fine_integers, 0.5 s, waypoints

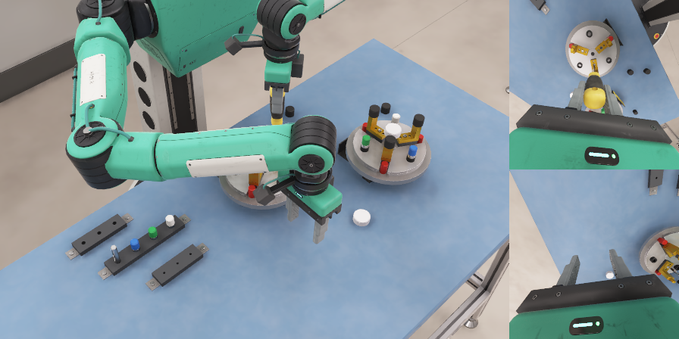R 696 -241 223, 0 0 -100, -100 0 0, 56. L 457 -92 273, -1 0 -100, -66 75 0, 32. Base. Camera 1135 -741 1116, -50 43 -75, 66 75 0
69561,-24106,22284,-22174,22203,-9,5562,45731,-9158,27340,11038,-29311,-22,3239,0,0,0

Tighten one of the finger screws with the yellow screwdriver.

69574,-24109,22259,-22171,22203,-15,5562,45744,-9200,27395,25493,-18316,8,7,9,-19,-3
